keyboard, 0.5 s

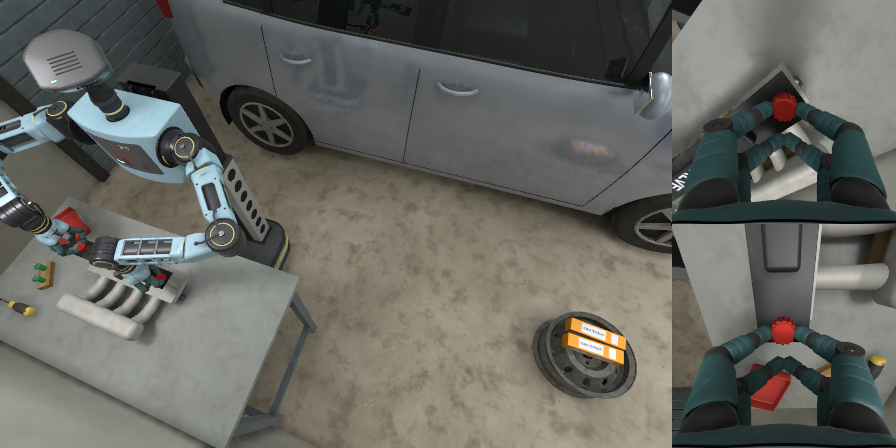R -958 975 470, 0 100 -1, -35 -1 -94, 20, tips 19 -19 130, 19 17 130, -19 5 127, -19 -6 127. L -647 976 339, 0 100 0, 51 0 -86, 20, tips 18 18 130, 19 -18 131, -19 -5 127, -19 6 127. Base. Camera 1950, -6 88 47, 100 6 0

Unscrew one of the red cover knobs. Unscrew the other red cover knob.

R> d2 s11 q34 x13 thumb 0 -16 5 index 0 26 11 middle 0 12 6 ring 0 -12 6 L> d10 s6 q36 x13 thumb 0 16 6 index 0 -26 12 middle 0 -12 6 ring 0 12 6
